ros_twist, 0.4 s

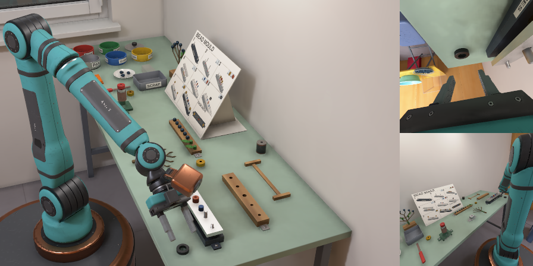R 376 -510 66, 23 -76 -61, 96 29 1, 54. Camera 130 -1571 1050, 23 82 -52, 97 -26 1

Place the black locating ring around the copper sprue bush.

twist: {linear: {x: 0.000, y: 0.001, z: -0.077}, angular: {x: -0.01, y: 0.02, z: 0.00}}
gripper: {position: 0.054}
